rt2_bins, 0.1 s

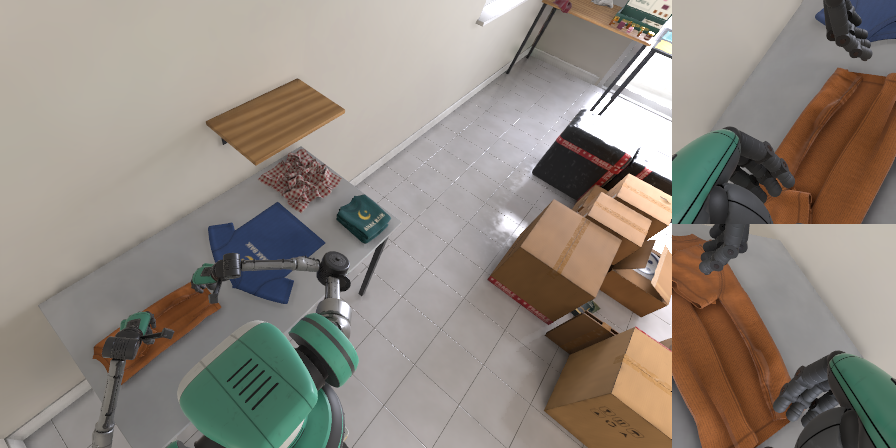R 518 -120 95, -1 0 -100, 86 51 0, 31, tips 15 24 124, 21 70 125, 4 70 125, -12 70 121, -28 73 110. L 515 85 105, 0 1 -100, -87 49 1, 32, tips 15 -24 124, 21 -70 125, 4 -70 125, -12 -70 122, -27 -72 109. Base. Camera -55 48 1225, 33 -50 -80, -73 -67 11

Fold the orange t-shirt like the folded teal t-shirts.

0 127 128 128 128 127 141 172 128 128 128 128 128 128 128 128 128 128 128 128 128 128 128 134 121 128 128 127 116 172 128 128 128 128 128 128 128 128 128 128 128 128 128 128 128 128 128 128
